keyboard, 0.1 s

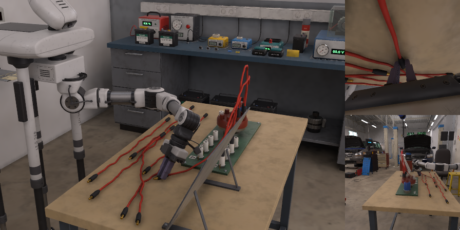R -35 730 1312, -43 87 -24, 48 0 -88, 14. Base. Camera 1566, 0 35 94, 100 0 0

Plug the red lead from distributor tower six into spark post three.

> r5 e1 l1 x14
